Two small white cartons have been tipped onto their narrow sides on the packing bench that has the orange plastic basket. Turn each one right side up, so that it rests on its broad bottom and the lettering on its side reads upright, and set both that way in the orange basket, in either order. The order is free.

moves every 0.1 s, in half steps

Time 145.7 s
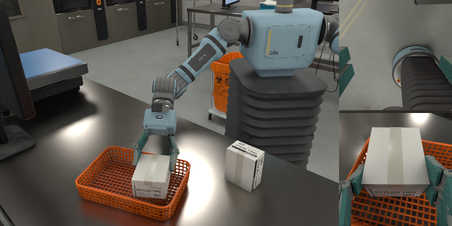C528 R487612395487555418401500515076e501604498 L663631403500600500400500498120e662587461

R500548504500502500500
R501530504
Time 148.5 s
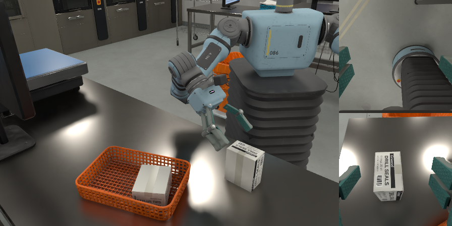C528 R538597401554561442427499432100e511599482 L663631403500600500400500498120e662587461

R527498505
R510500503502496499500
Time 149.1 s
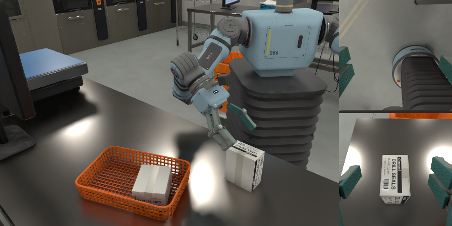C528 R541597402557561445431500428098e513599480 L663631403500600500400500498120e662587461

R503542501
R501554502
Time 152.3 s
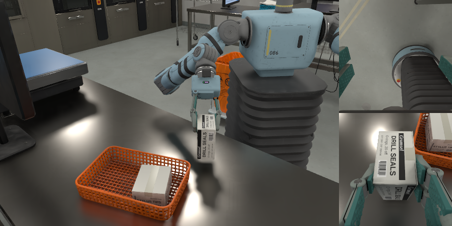C528 R522603427491563423401501513048e496602507 L663631403500600500400500498120e662587461

R463506533496538501500
R466506528497532503500
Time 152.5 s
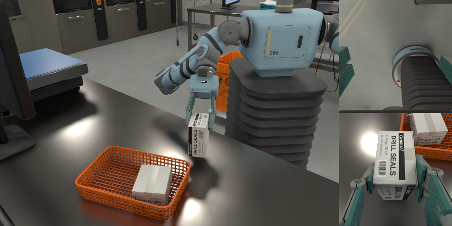C528 R519603429482562423403501523048e495603509 L663631403500600500400500498120e662587461

R474504521499524503500
R483502513498514501500
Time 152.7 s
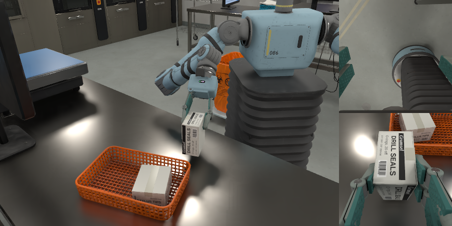C528 R516604431475561425405500532048e496604510 L663631403500600500400500498120e662587461

hold
hold
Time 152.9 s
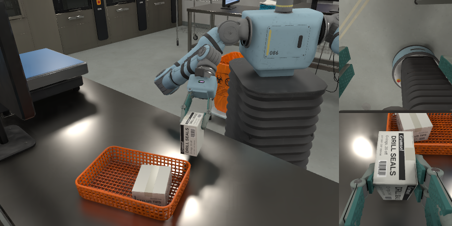C528 R515604432473560425406501534048e496603510 L663631403500600500400500498120e662587461

hold
R501518502
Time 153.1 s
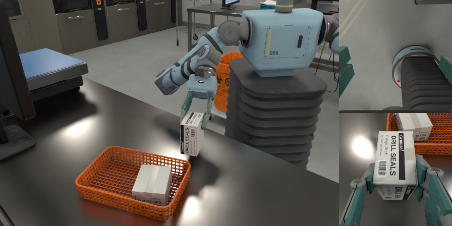C528 R515604432473560425406501534048e496603510 L663631403500600500400500498120e662587461

R501536502503500501500
R501538502
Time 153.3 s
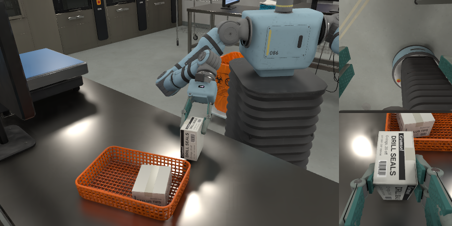C528 R515608432473561425406500534048e497606512 L663631403500600500400500498120e662587461

R501528502
R499514503
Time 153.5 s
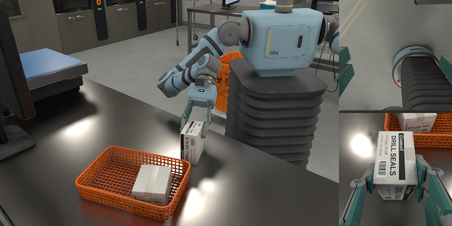C528 R515611432473561425406500534048e498608514 L663631403500600500400500498120e662587461

R501504502500500500524
hold
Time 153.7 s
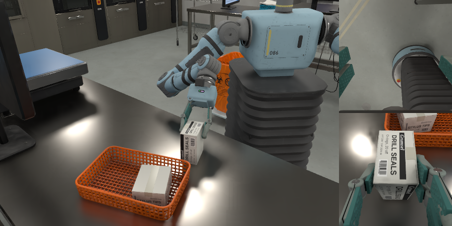C528 R515612432473561425406500534059e498608515 L663631403500600500400500498120e662587461

hold
hold
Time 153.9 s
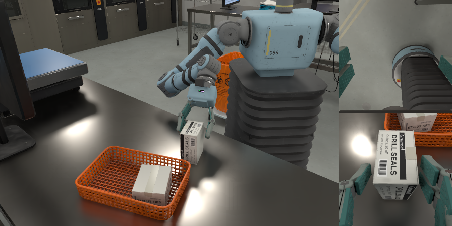C528 R515612432473561426406500534072e498608515 L663631403500600500400500498120e662587461

hold
hold
R500476500501500497500
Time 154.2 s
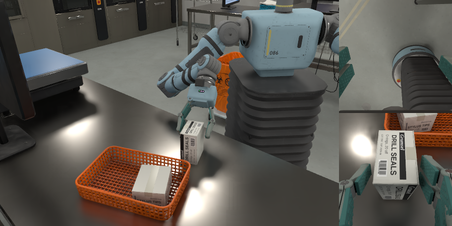C528 R515612432473561426406500534072e498608515 L663631403500600500400500498120e662587461

R499454498502502495500
R499446498504506488500
